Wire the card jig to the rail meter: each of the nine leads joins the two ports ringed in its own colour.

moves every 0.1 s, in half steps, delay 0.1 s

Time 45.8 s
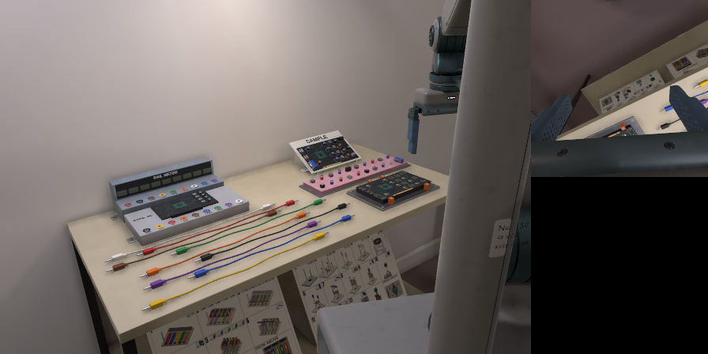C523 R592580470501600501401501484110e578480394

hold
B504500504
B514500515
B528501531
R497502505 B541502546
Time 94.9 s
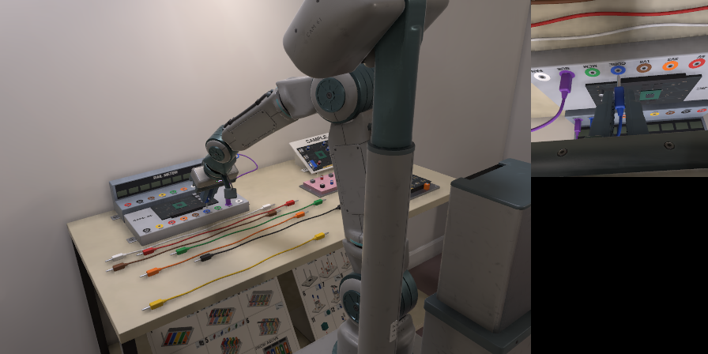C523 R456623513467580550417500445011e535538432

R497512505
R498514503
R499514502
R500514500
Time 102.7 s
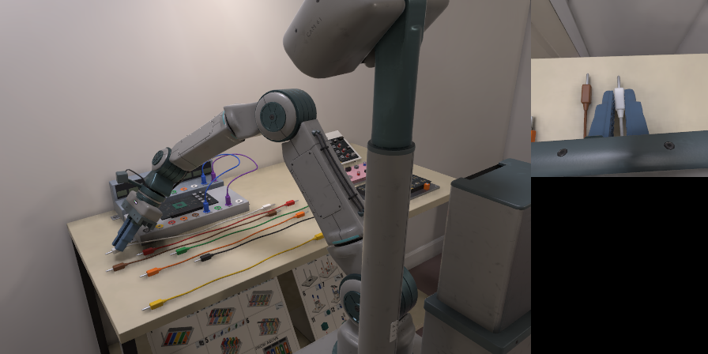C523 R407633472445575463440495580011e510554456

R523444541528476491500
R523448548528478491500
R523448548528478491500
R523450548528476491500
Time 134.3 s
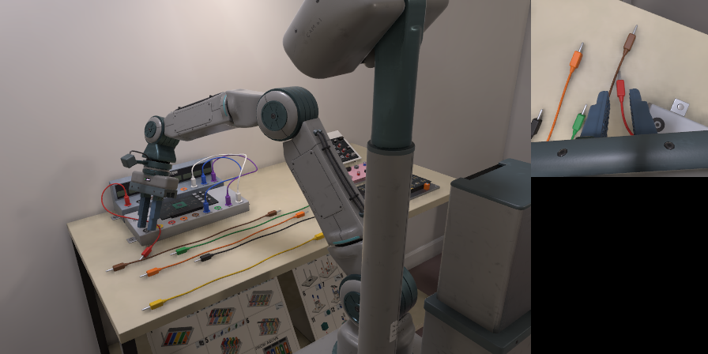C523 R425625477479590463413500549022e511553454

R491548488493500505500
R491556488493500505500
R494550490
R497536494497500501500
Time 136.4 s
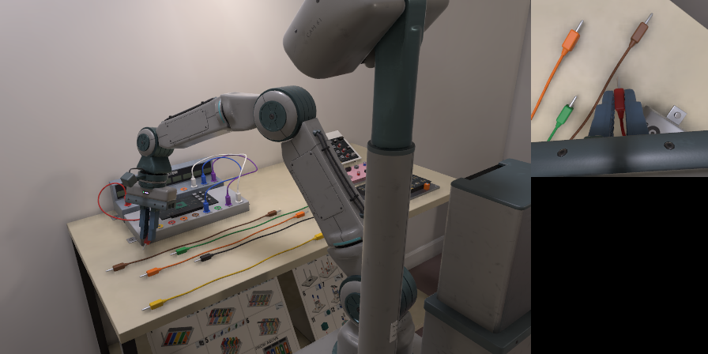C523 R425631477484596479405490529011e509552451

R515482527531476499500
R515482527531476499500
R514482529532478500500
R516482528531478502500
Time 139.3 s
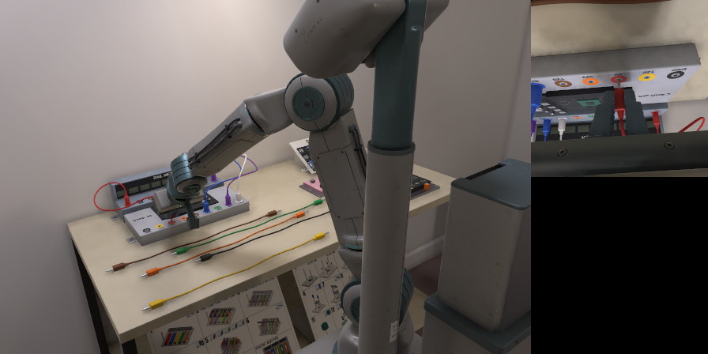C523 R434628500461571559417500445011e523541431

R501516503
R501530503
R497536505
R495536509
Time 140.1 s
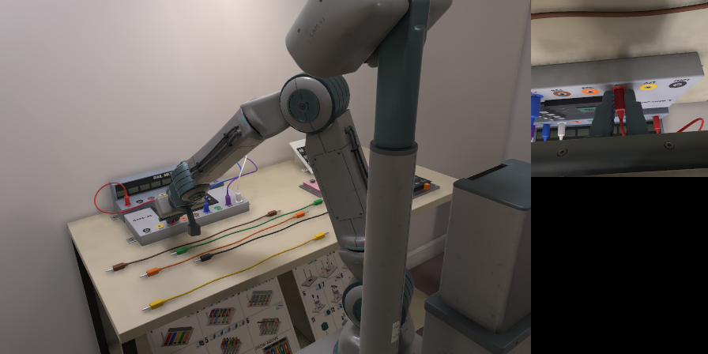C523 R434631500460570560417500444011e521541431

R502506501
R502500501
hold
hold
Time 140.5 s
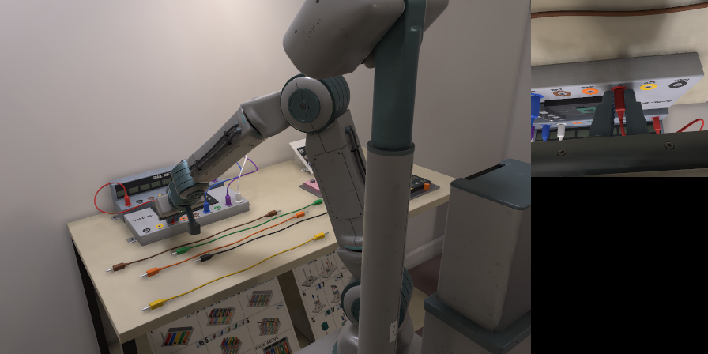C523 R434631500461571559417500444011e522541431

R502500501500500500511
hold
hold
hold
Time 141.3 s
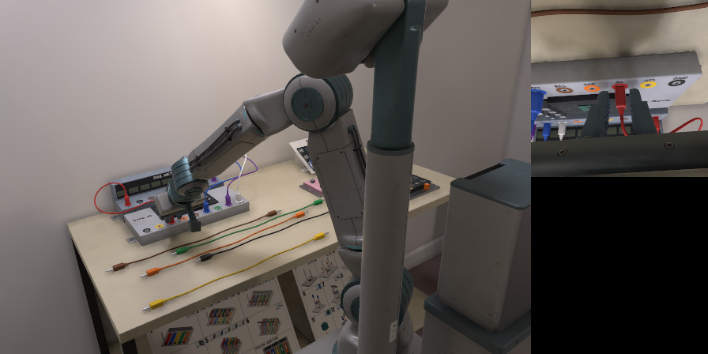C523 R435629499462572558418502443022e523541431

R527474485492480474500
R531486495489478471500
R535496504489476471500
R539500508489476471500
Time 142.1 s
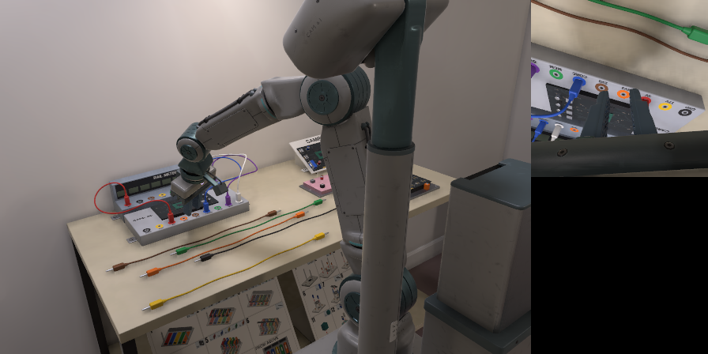C523 R450624499480590538443521420022e530539433

R540502514492478470500
R540502514492478470500
R540502514494478471500
R540502514494478471500
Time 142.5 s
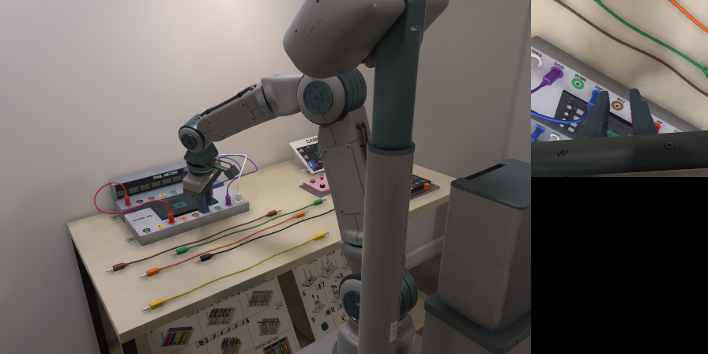C523 R459625502495595530463526411022e529540436

R540500514495480469500
R542500515495480469500
R540500514494478471500
R542500515494478471500
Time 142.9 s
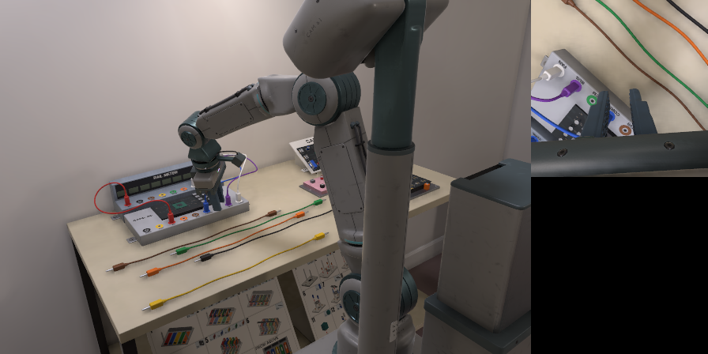C523 R467625505512596527484528405022e528541440

R542498515495478469500
R539498516495478469500
R539498516495480469500
R541498517495480469500
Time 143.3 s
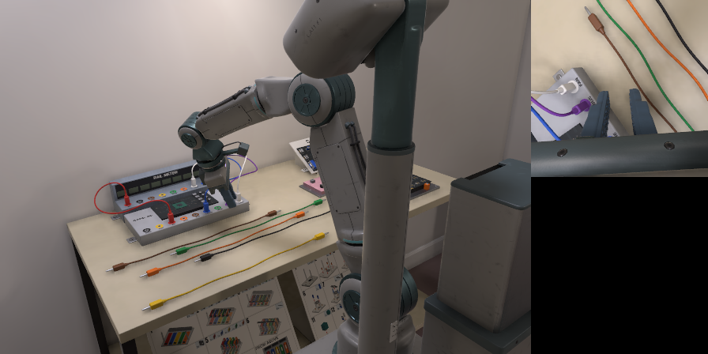C523 R476625508529592526506525403022e526543443

R541498517496478470500
R541498517496478470500
R539496516496478470500
R538498517496478470500
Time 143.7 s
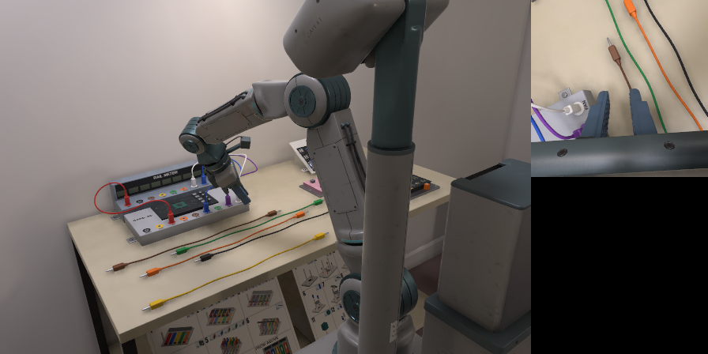C523 R485624512544585529526519405022e524544445

R538498517497478468500
R538502517497478468500
R537508516496478470500e498504512
R530518512498478471500e494508515
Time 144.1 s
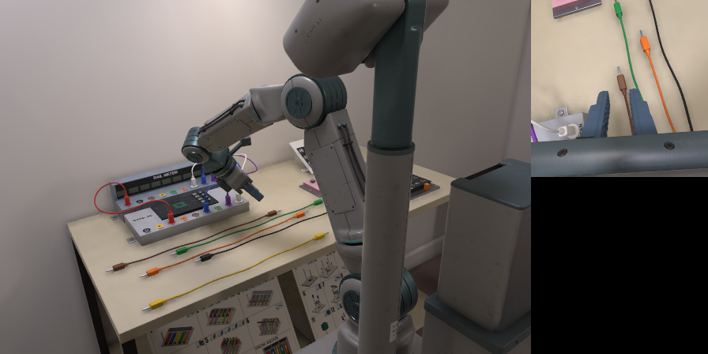C523 R493624516557574536544508411022e523545446

R517524507500480472500
R505518503499486481500
hold
hold
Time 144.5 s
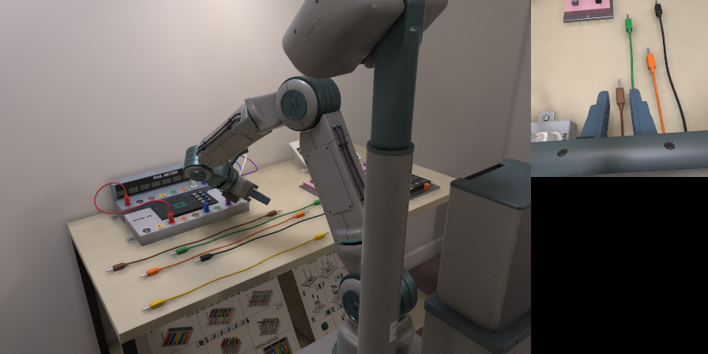C523 R496628517564564542556499417022e521546449

hold
R511520509
R522540515501502498500
R523546516
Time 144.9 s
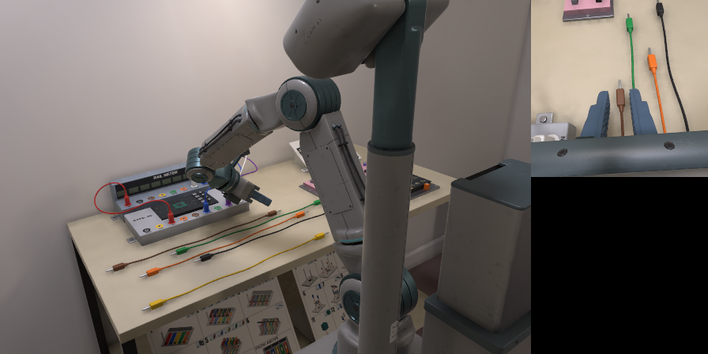C523 R497631518564564542555500417022e520547449

R515538511
R509526505
R505520503
hold
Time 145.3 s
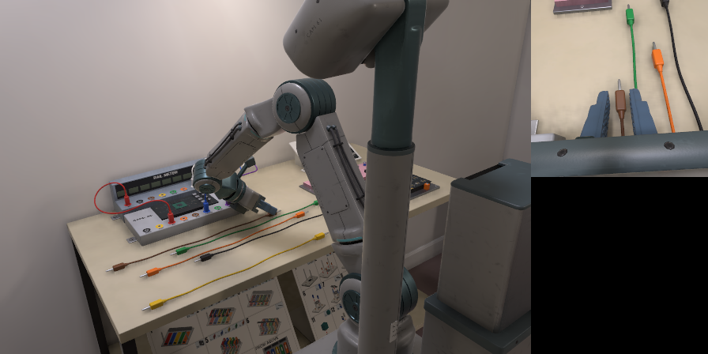C523 R500638520565563542555499416022e519549453

hold
hold
hold
R500500500500500500478
hold
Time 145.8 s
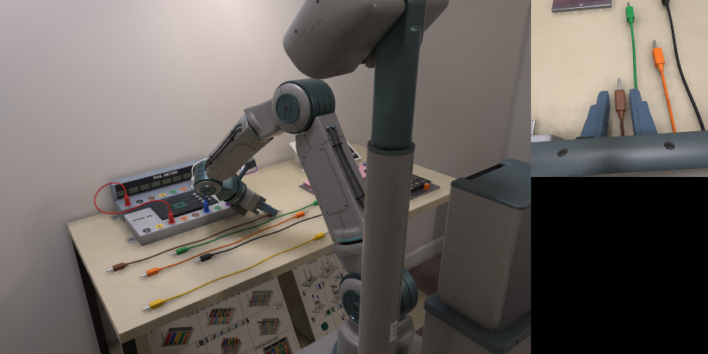C523 R500639521565564542555499416022e518549454

hold
hold
R500496500501502503500
R497478498500506507500
R491456499501512514500
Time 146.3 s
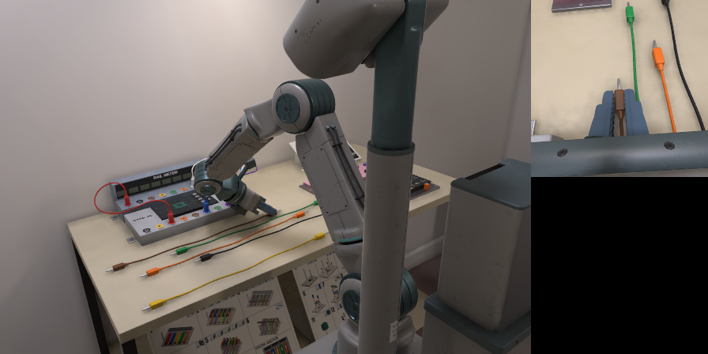C523 R500639521565564542554500416011e519549453

R478444499502518524500
R464442502502522529500
R454444504502522529500
R449448505504522530500
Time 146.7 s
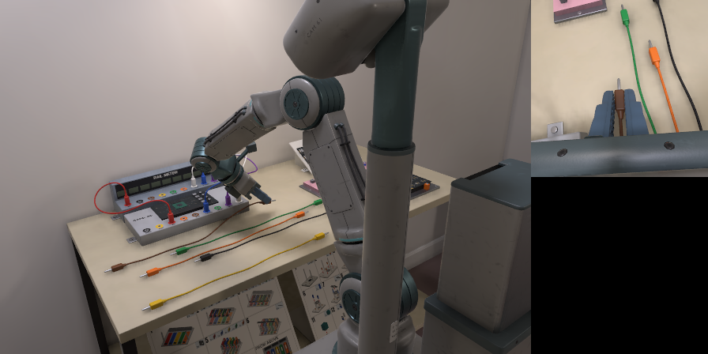C523 R496628520558573535543509410011e522546450

R447448504504522530500
R447450504504524530500
R446450506504524530500
R443452507505522528500
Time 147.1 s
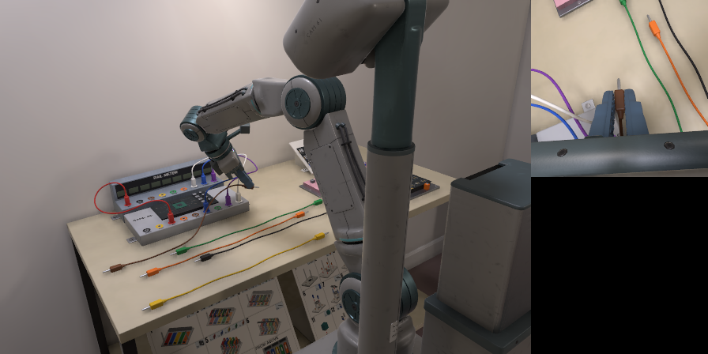C523 R485617521546584528524518405011e523546450

R440454507506522529500
R438458508505522531500
R436460507505522531500
R432466510504522530500
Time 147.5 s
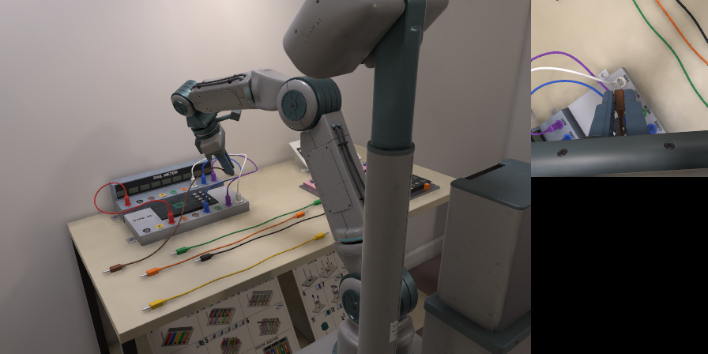C523 R472607523531592525503525403011e521547452

R430470510506522529500
R427476511506522529500
R425480510506524529500
R424486512506524529500
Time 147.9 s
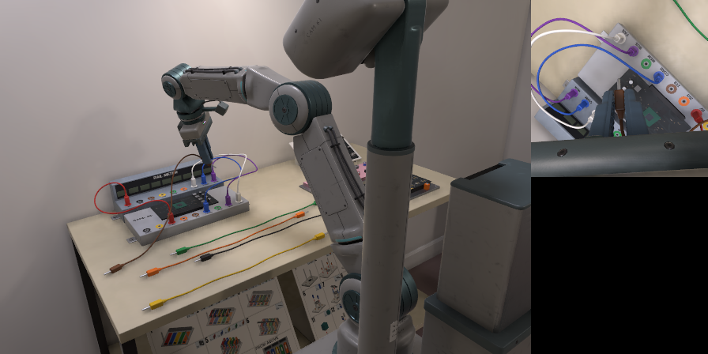C523 R457600524515596524482527405011e516550455

R422492511508522530500
R421494513508522530500
R423498514508522530500
R423502514508522530500
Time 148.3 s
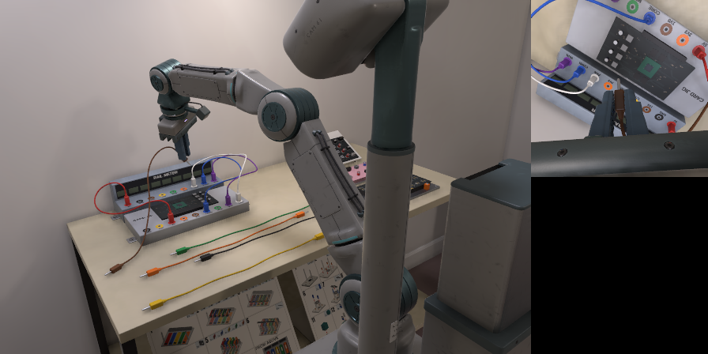C523 R440598527498596528460525412011e510554457

R424504512508522530500
R423508514509522528500
R428518514509524528500
R433528512511524529500
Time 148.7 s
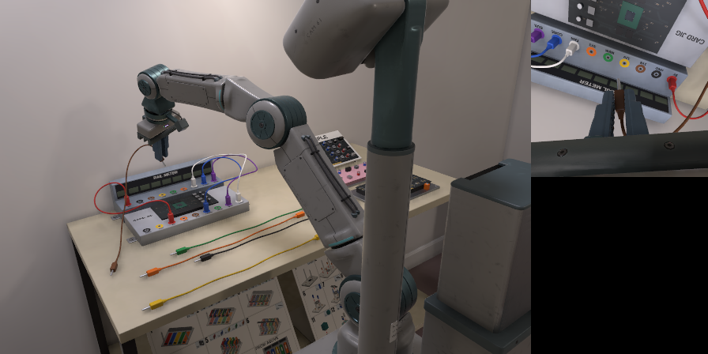C523 R424599530483592535441519421011e504558458

R456546509511522529500
R480562507511522529500
R495566504509522528500
R499564502508520526500
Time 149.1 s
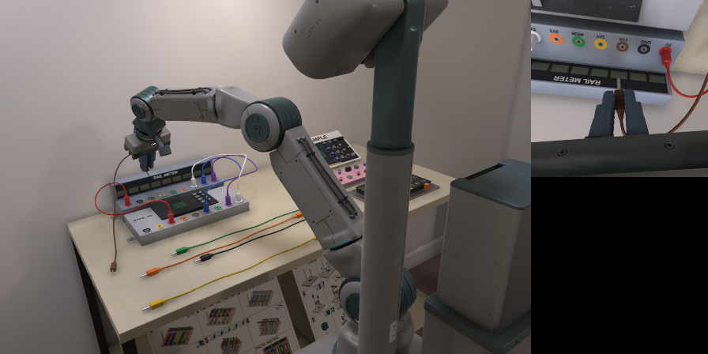C523 R414608532471584546425510434011e503557455

R501556503507516520500
R502540501504512514500
R500522500503506506500
R500508500
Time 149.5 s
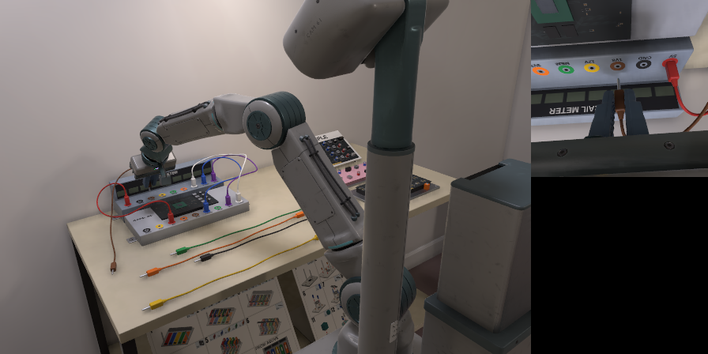C523 R413620532464577553417500444011e504555451

hold
hold
R502508501
R502514501
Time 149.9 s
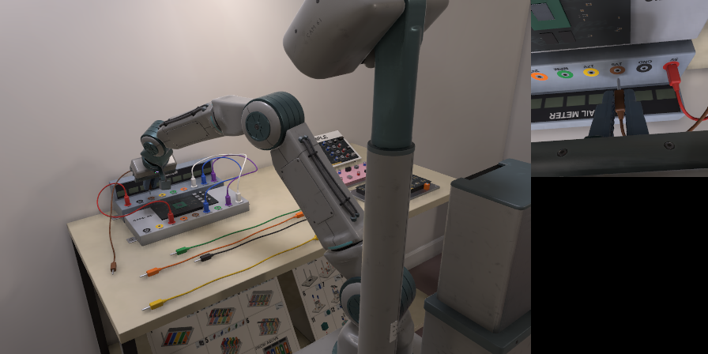C523 R413621532464576554417500444011e504555451

R502516501
R500514500
R500514500
R500512500
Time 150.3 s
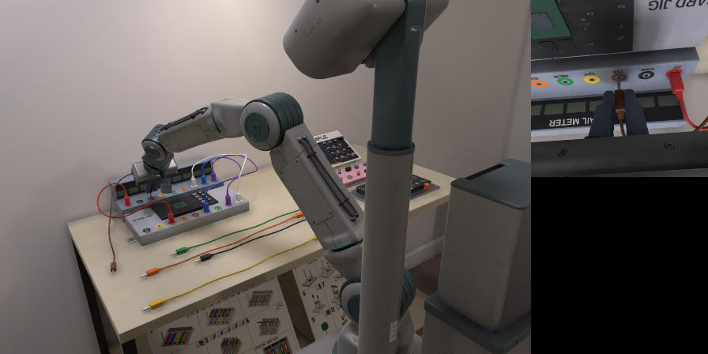C523 R413624532464576554417500444011e503555451

R500508500
hold
hold
hold
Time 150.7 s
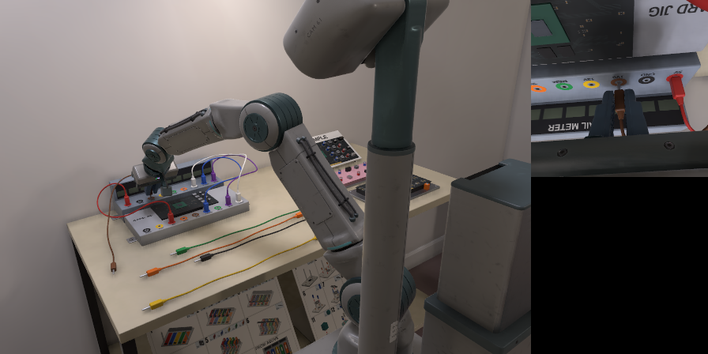C523 R413625532464576554417500444011e503556451

R502516501
R501528503
R497536505
R495536509
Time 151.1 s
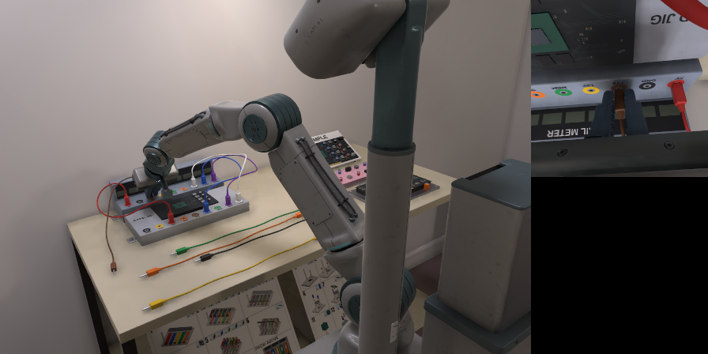C523 R413628532464575555417500444011e502556451

R497530505
R498530503
R499522502
R500512500
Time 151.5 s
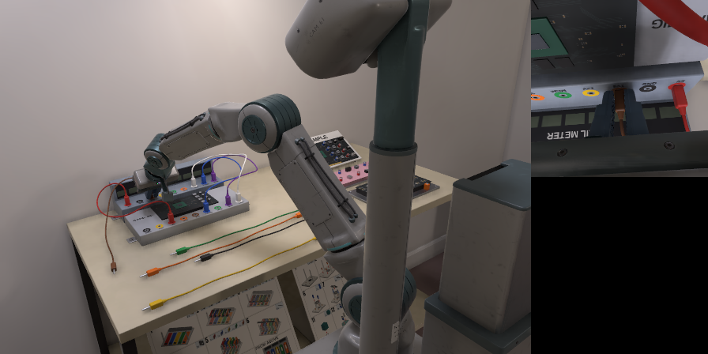C523 R413628532463575555417500444011e501556451

R500506500
R502500501
hold
hold
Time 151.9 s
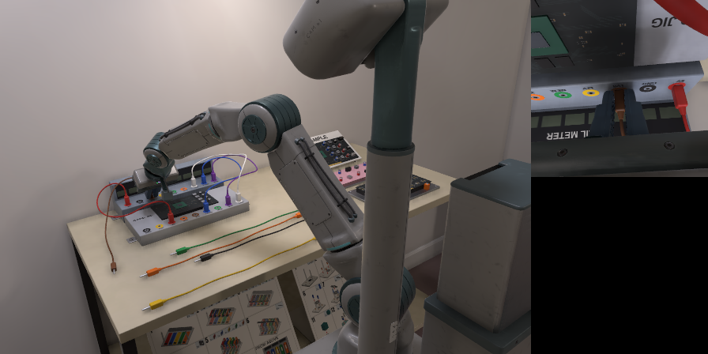C523 R413628532464576554417500444011e502556451

R502500501498500499511
hold
hold
hold
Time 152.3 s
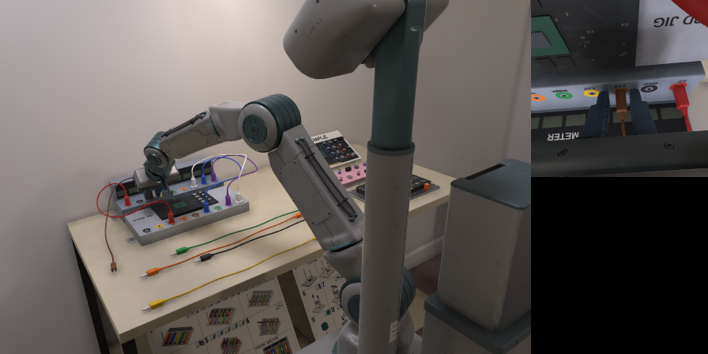C523 R414628532464576554417500444022e502556451

R504488493498502499500
R511468481492504498500
R513450469482506495500
R510446462474510490500
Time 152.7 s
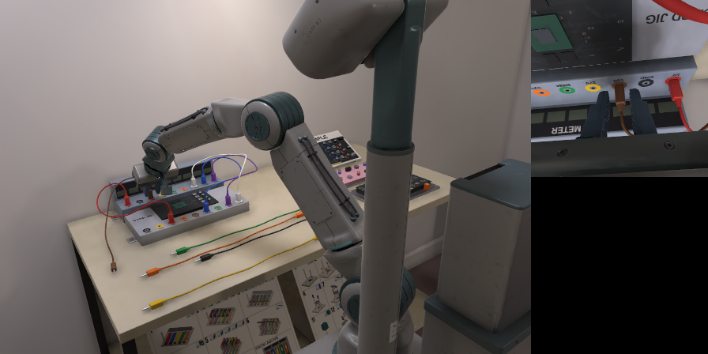C523 R415624530466579551416499446022e503555451

R503448455468512488500
R498452448465514489500
R494456441463514488500
R489464434463512488500
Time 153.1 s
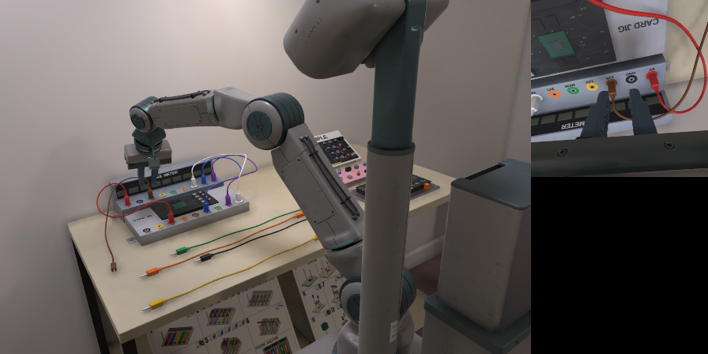C523 R416613520477591534411494455022e504555452

R490472430465512489500
R489480427465514489500
R488488424465514489500
R486496423465514489500
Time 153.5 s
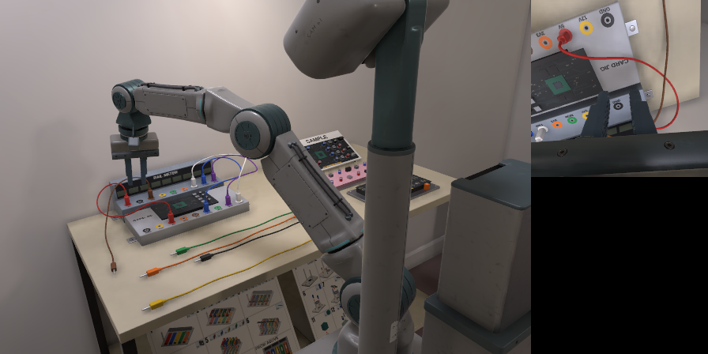C523 R414607504487599511406491466022e497561454

R487500421465512489500
R487504421463512488500
R488510424462514490500
R487518426464514491500
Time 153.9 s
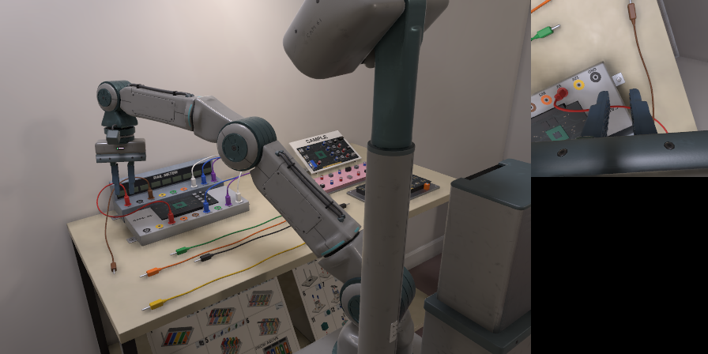C523 R411607488495599485403492477022e490567456

R490526430464514491500
R490538437464514491500
R492546445464514491500
R491552451464514491500
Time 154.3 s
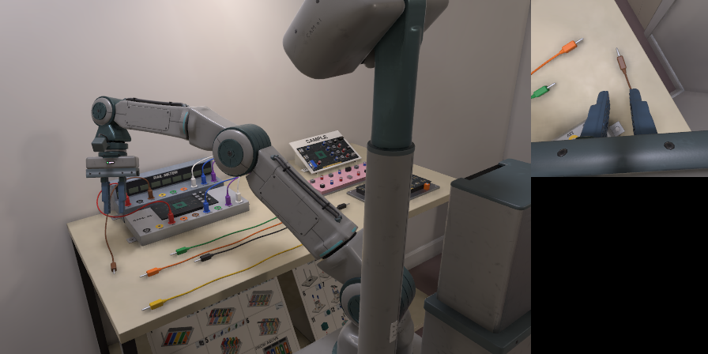C523 R409614473499592460401494490022e488571457

R492556461465512494500e501522531
R494558474465512494500
R500544484473510494500
R500522493
